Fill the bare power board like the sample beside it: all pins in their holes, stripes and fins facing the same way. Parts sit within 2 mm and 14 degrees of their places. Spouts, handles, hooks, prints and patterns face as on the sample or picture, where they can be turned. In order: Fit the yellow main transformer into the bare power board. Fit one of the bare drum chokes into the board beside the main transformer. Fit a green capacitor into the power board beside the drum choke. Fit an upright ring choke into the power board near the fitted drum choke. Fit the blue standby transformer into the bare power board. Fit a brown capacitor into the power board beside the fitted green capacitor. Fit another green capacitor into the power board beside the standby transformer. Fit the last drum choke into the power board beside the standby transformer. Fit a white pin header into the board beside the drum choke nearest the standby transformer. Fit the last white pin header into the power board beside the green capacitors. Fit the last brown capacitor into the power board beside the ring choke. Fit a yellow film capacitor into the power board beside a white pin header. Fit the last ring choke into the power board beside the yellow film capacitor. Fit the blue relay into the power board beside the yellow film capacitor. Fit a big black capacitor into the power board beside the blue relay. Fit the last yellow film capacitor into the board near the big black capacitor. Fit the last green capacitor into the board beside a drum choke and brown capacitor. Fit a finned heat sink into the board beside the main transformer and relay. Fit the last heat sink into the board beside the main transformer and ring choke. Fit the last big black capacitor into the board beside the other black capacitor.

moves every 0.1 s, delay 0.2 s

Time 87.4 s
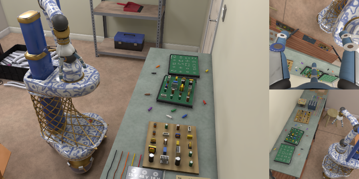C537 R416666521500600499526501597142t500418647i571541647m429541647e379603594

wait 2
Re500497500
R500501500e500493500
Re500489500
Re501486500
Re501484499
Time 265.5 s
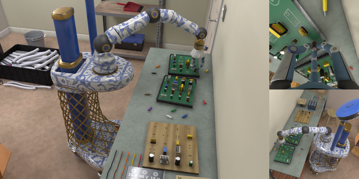C537 R606715601502600500520500402012t500487646i513507646m488507646e528623600

R500505500
R500505500e502505503
R500505500e501504503
R500500500
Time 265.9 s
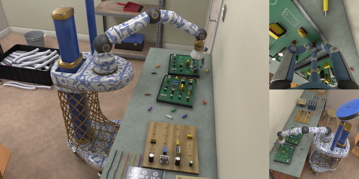C537 R606717601502600500519500402012t500487646i513507646m488507646e529624600

hold
hold
Ri491495495m508496496
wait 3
Rt500503499i496498498m504498499
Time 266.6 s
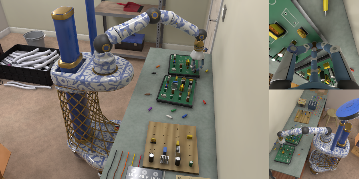C537 R606717601502600500520500402014t500486646i514507646m487508646e529625601

Rt500499500i500500501m499500500
R500500500i501500500
Rt500498500i501501500m499501500
Rt500498500i502501500m498501500
Rt500498500i502501500m498501500
Rt500498500
Rt500498500i501501500
Rt500498500m499501500
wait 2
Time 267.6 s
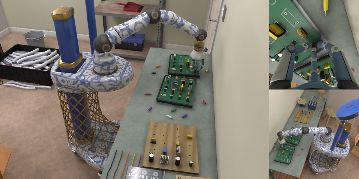C537 R606718601502600500520500402021t500482646i516509646m484509646e529625601

R500499500m499500500
R500496500
R500491500
R499485499
R498480495500499500500
R494481481500495500500
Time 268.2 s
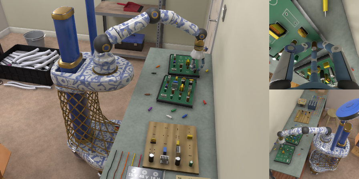C537 R606716601502600500520500402022t500481646i516509646m483510646e529624600

R489484466500490501500
R485489454500487501500
R483493449500486501500
R483496446500485500500
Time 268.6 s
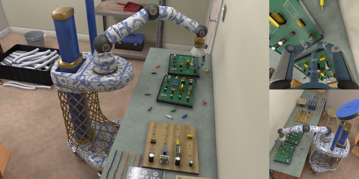C537 R604709594502600500527500404022t500481646i516509646m483510646e526617597

R482497445500485500500
R482498444500485501500
R482499445499485501500
R482500445499485500500
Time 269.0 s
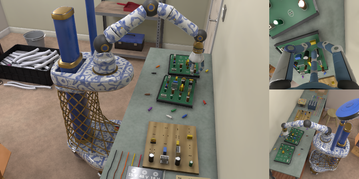C537 R596706572502600501546500411022t500481646i516509646m483510646e524608586

R481499445500485500500
R482499444500485501500
R482500445499486501500
R482500446499486500500
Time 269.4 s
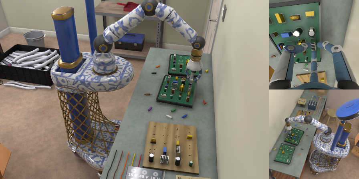C537 R589706549502600501565500424022t500481646i516509646m483510646e522603573

R482499446500485500500
R483499444500485500500
R483500445500485500500
R482499445499485500500
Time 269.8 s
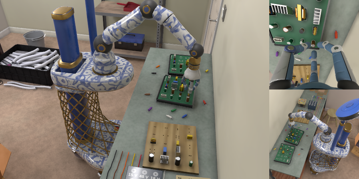C537 R581706526501600501579500439022t500481646i516509646m483510646e520602560

R482499446499485501500e497508471
R482499445500485501500e497510471
R483500445500485500500
R482500444500485500500
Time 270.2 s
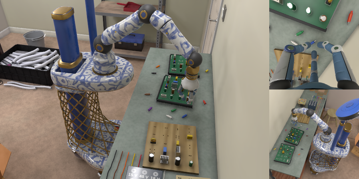C537 R574706502501600500591500458022t500481646i516509646m483510646e518604547

R482500445499485500500
R483500445499485500500
R483501446499485500500
R483503447500486500500
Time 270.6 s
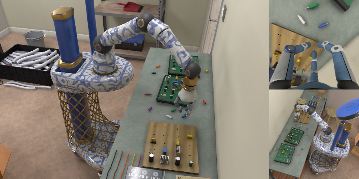C537 R566706479500600501598500478022t500481646i516509646m483510646e515609533

R483504450500486500500
R485506455500485499500
R488508463499485499500
R492510475499485500500
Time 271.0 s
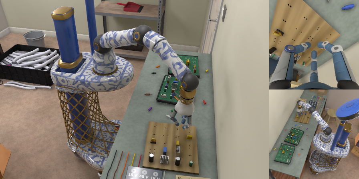C537 R560706460499600501600501497022t500481646i516509646m483510646e512620518

R496512486499486500500
R499511494500487500500
R500507498500490500500
R500503500500494500500
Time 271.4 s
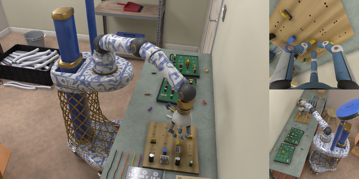C537 R555711446500600500598500521022t500481646i516509646m483510646e509630510

hold
R500501500
hold
R500500500
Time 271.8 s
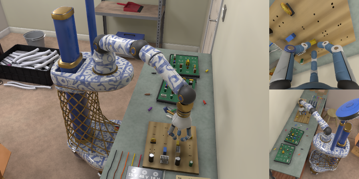C537 R555713445500600501595500531022t500481646i516509646m483510646e509632509

hold
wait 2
R500504500499500500500
R500507500
R500510500
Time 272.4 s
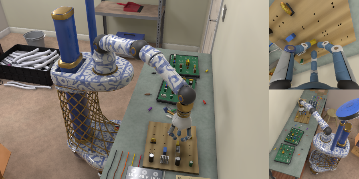C537 R555713445500600501595500531022t500481646i516509646m483510646e509632509

R500510500
R500511500
R500510500
R500510500
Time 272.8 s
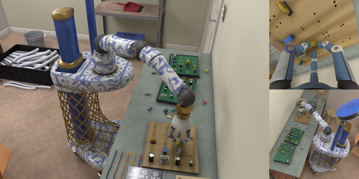C537 R555717445499600500595501531022t500481646i516509646m483510646e509633509

R499509500
R499507500
R500504500
hold
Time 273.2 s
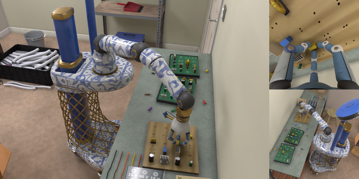C537 R555721445499600500595501531022t500481646i516509646m483510646e509635508

hold
R500500500t500502500i498499500m502499500
Rt500504500i496498500m504498500
Rt500504500i496498500
Rt500504500i496498500m504498500
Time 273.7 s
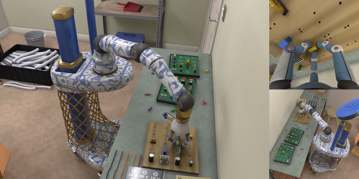C537 R555722445500600500595501531022t500481646i516509646m483510646e509636508

Rt500504500i496498500m504498500
Rt500505500i495497500m504497500
Rt500502499i496498498m503498498
Rt500505497i492495495m508495495
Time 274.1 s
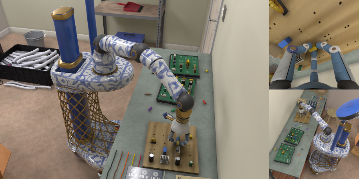C537 R555722445500600500595501531013t500486647i512507647m487508647e509636508

Rt500506496i492495494m509495494
hold
hold
hold
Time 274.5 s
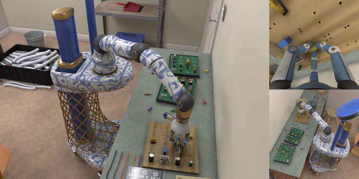C537 R555722445500600500595501531010t500487646i511506646m488507646e509636508

R500497500t500506497i492496496
R500494500m508495496
R500490500
R500486500
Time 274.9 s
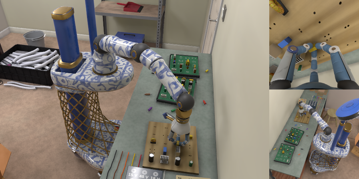C537 R555722445500600500595501531010t500487646i511506646m489507646e509636508

R499479500
R500473503
R502473516
R505477533
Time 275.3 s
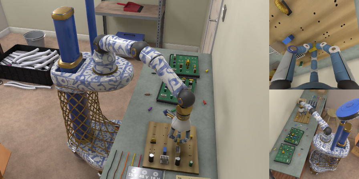C537 R555718445500600500595501531010t500487646i511506646m488507646e509633509

R508483549500499500500
R510489559
R510494563e505463540
R510497564
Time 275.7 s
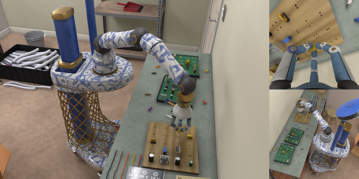C537 R557707457500600499595500531010t500487646i511506646m488507646e509617518

R511499564
R511499563
R510499563
R510499564501499500500
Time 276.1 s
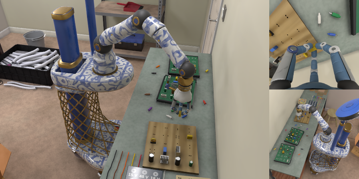C537 R562705484500600499595500531010t500487646i511506646m488507646e511603534

R511499564
R511499563
R511499564
R510499563
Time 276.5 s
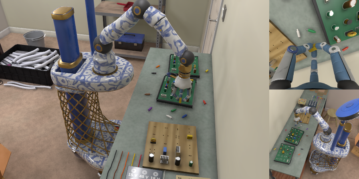C537 R566705510500600499595500532010t500487646i511506646m488507646e510595548

R511499563501499501500
R511499563
R511499563
R510499563e502499531
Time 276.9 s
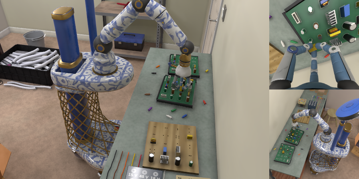C537 R571705537500600500595500533010t500487646i511506646m488507646e510592560

R511499563m508494495
R511499564500499500500
R511499563
R511499563
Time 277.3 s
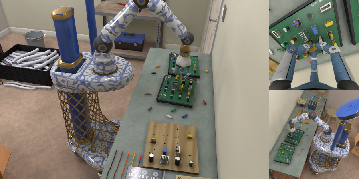C537 R575704563499600500594501533010t500487646i511506646m488507646e511592573

R511499563
R511499563
R510499563501499499500
R510499563
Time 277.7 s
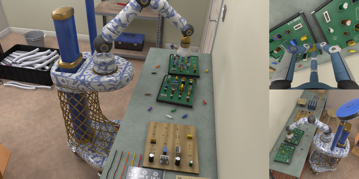C537 R579704587499600500594501534010t500487646i511506646m488506646e513595584

R511499562
R511500563
R511501563500499500500
R510502563
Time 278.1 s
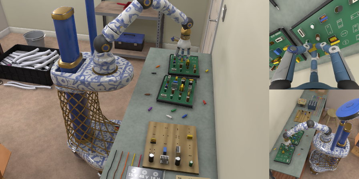C537 R584703617500600500594500534010t500487646i511506646m488506646e516602596

R510504559
R509507552
R507514540
R505520528501499499500
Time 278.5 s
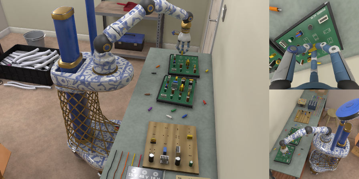C537 R589704642499600499594501535010t500487646i511506646m488506646e520615608

R503521513
R502519504
R501513500
R500509500
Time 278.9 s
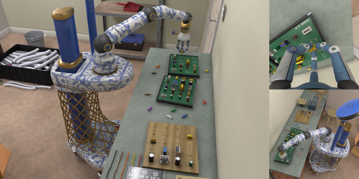C537 R591712655499600500593501536010t500487646i511506646m488506646e523629615

hold
R500501500
Rt500507497i493496497m507494496
hold
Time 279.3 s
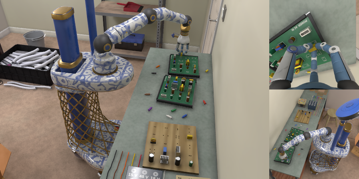C537 R591716655500600500593500536010t500487646i511506646m488506646e524631615

hold
R500500500
R500502500500500501500
R500504500
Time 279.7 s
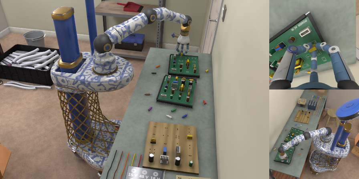C537 R591716655500600500593500536010t500487646i511506646m488506646e524631615

R500505500500500501500
R500505500
R500505500
R500504500
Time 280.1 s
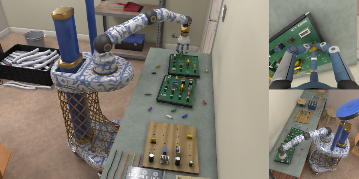C537 R591717655499600500593501536010t500487646i511506646m488506646e524633615

R500504500
R500505500
R500505500
R500504499
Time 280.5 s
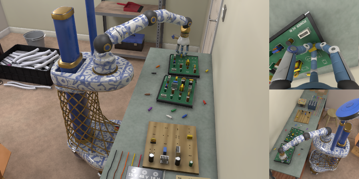C537 R591719655498600500593501536010t500487646i511506646m488506646e525634615

R500500500
hold
hold
R500500499
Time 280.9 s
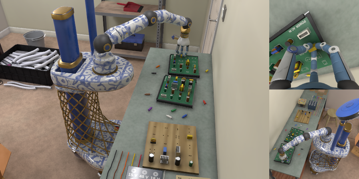C537 R591720655498600500593501536010t500487646i511506646m488506646e525634615

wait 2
Rt500505498i496497498m505497498
Rt500501500i499499500m501499500
Rt500499500i501500500m499500500
Rt500499500i501501500m499501500
Rt500498499i502501499m498501499
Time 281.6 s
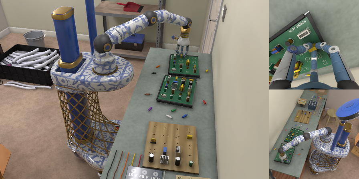C537 R591720655498600500593501536013t500485647i512506647m487507646e525634615

Rt500498500i502502500m498501500
Rt500498500m498501500
Ri502502500
Rt500499500i502501500
Rt500499500i502501500m499501500
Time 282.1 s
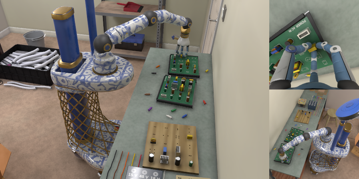C537 R591720655498600500593501536018t500483646i514508646m485508646e525634615

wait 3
R499496500
R499491500
R500484500
R500478498
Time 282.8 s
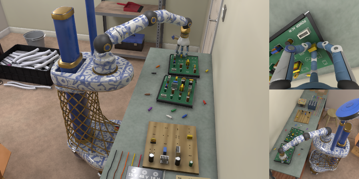C537 R591720655498600500593501536020t500482646i516509646m484509646e525634615

R496476486500498500500
R491478472499497500500
R487483457500496500500
R484489448500496500500
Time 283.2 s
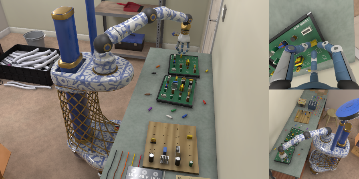C537 R590712653499600500593501537020t500482646i516509646m484509646e523627614

R483494443500497501500
R482496442499497501500
R482498441499496501500
R482498442499496501500
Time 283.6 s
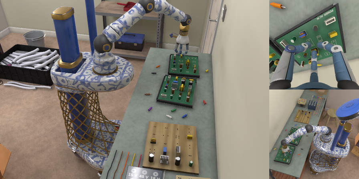C537 R584707633499600501591501542020t500482646i516509646m484509646e518608603

R482499442500497501500
R482499443500497501500
R482499442500496500500
R483499442499496500500
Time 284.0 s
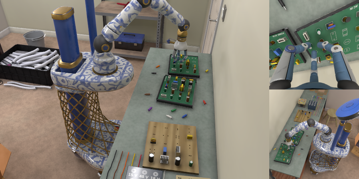C537 R577706609499600500589501546020t500482646i516509646m484509646e513597591

R483499443499496501500
R482499443499496501500
R483499443500497500500
R482499443500497500500
